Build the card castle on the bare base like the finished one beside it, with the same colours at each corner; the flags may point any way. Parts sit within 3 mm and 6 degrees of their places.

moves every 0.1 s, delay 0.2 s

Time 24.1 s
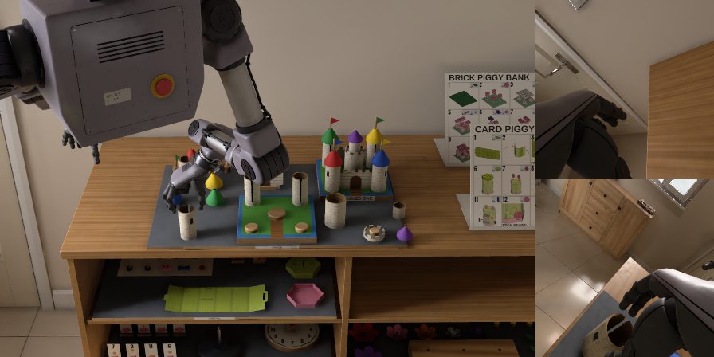C532 R436794682500600500400500492056t515511624i524582625m505582625r489540566l473538560e489719617 L363773728500600500550500413096t515512623i526395624m505394625r484394622l460398603e362678639

hold
hold
hold
Rt500504500i500496500m500497500
Rt500507500i500495500m500493500
Rt500506500i500495500m500495500
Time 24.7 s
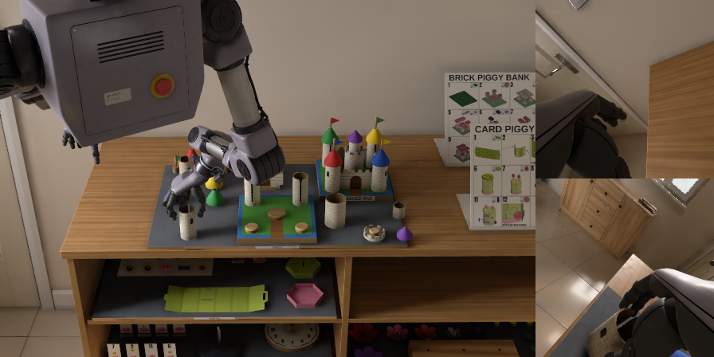C532 R436798682500600500400500492056t515511624i524582625m505582625r489540566l473538560e487719617 L364773728500600500550500413096t515512623i526395624m505394625r484394622l460398603e362678639

Rt500504500i500495500m500495500
Rt500504500i500495500m500495500
Rt500504500
Rt500500499i500501500m500499500
Rt500506499i500499500m500498499r500500499l500500499
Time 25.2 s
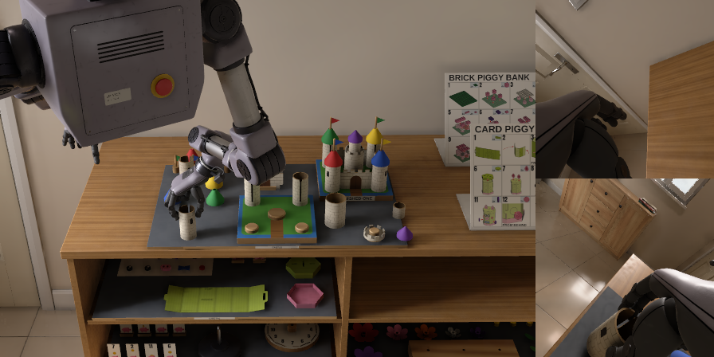C532 R436798682500600500400500492041t515518625i523574625m505574625r489540566l473538560e487719617 L364773728500600500550500413096t515512623i526395624m505394625r484394622l460398603e362678639

Rt501511498i500496499m500496498r500500497l500500497
Rt501514498i500494499m500494498
R503495500r500500497
R507485500t500513498i499493499m500492498r500500497l500500498
R520480500500499500500l500500498
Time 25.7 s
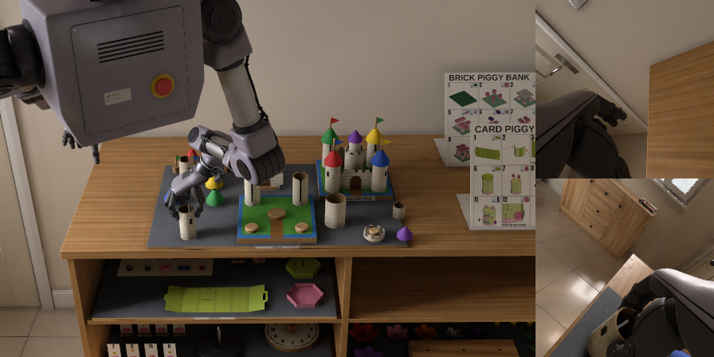C532 R436797682500600500400500492038t515521624i523573625m505574625r489540563l473538557e487719617 L363773728500600500550500413096t515512623i526395624m505394625r484394622l460398603e362678639

R537481500500498500500r500500497l500500498
R551485500500497500500l500500498
R555490500500497500500r500501497l500501498
R557493500500496501500
R557494500500496501500t501512498i500495499m500493499r500501498l500501498
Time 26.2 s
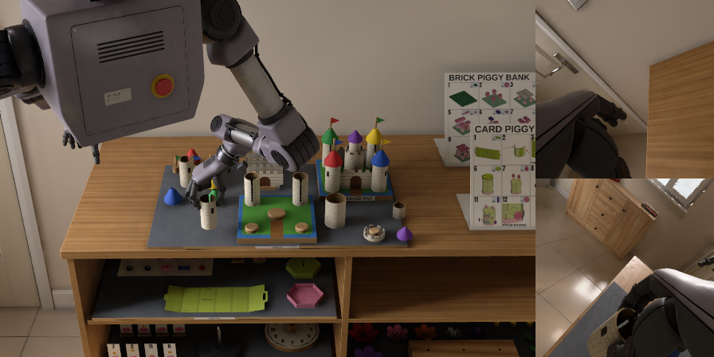C532 R454788681500600500401500489037t515520624i523572625m505573625r489540559l473538554e506711619 L364773728500600500550500413096t515512623i526395624m505394625r484394622l460398603e362678639

R559494500500497500500r500501498
R558494500499497500500t501511498l500501498
R557495500499497500500m500494498r500501499
R557495500500497500500t501510498l500501499
R557497499500497500500
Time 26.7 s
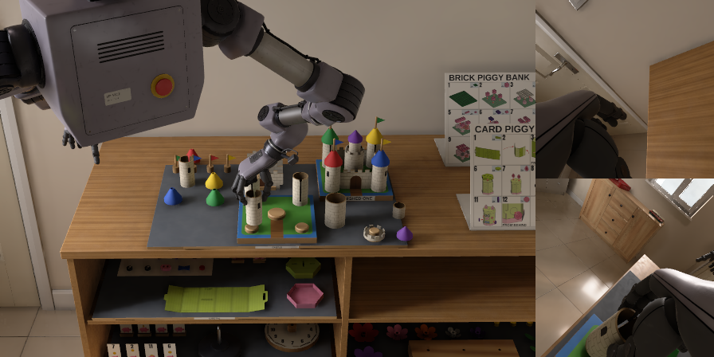C532 R485785681500600500402500482037t515520624i523573625m505573625r488542556l472540551e532687630 L364773727500600500550500413096t515512623i526395624m505394625r484394622l460398603e362678639

R553500500500497500500i500496500
R543505500500497500500t501512498i500495500
R530511499t501513498m500494499
R516512499
Rt501511498
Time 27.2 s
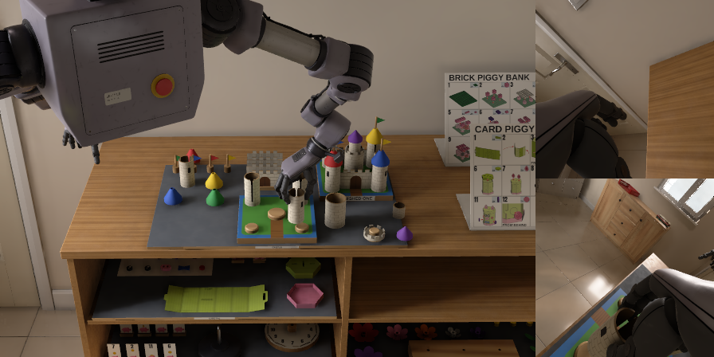C532 R513785680500600501403500477038t515520624i523572626m505573625r488543556l472540551e538674639 L364773728500600500550500413096t515512623i526395624m505394625r484394622l460398603e362678639

R501502500t500509499i500495499m500495499
R500500500t500507499i500496499
Rt500506499i500497499m500496499
R500501500499499500500t501505499i500498499m500497499r500500501l500500501
R501502500498497501500
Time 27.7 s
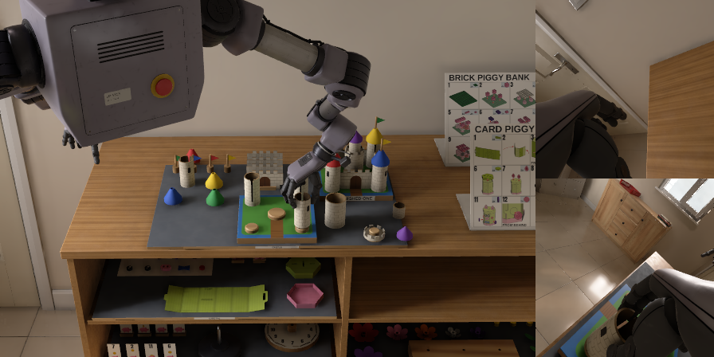C532 R515788680500600500403500477038t515520624i523573625m505573625r488543556l472540551e536678638 L363773728500600500550500413096t515512623i526395624m505394625r484394622l460398603e362678639

R501505500498497501500t501508499i500497500m500495499
R501508500499498500500t500513498i500495499m500494498
R500510500499498500500t500514498i500494499m500493498
R499510500i500493499m500492498r500500499
R499507500500500500500l500500499
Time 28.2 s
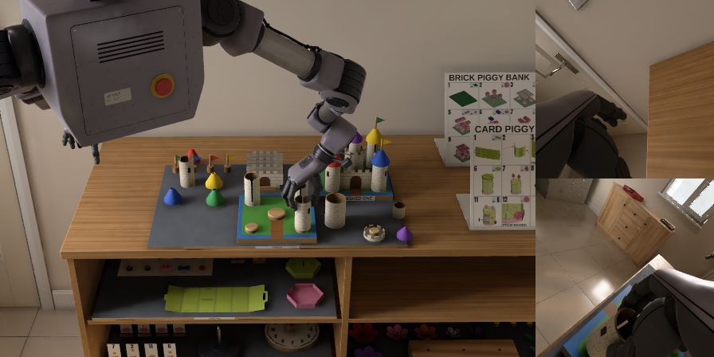C532 R516791680499600498404498473038t515520624i523573625m505573625r488543557l472540552e534682638 L364773728500600500550500413096t515512623i526395624m505394625r484394622l460398603e362678639

R500503500t501512498i500495499m500493498
Rt501510498m500494498
Rt501508499i500496500m500495499
hold
Rt500504500i500498500m500498500
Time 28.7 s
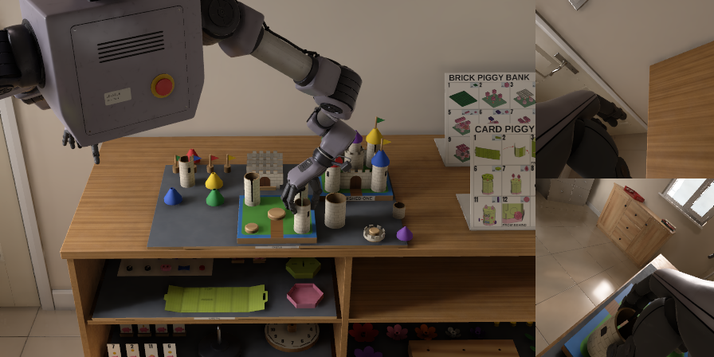C532 R515793680499600497404498473037t515520624i523572625m505573625r488543556l472540551e531686638 L364773728500600500550500413096t515512623i526395624m505394625r484394622l460398603e362678639

R501500500t499500500i500500499m500499500
Rm500500499
Rt500499500i500501500m500501500
Ri500501500
Rt500499500i500501500m500501500
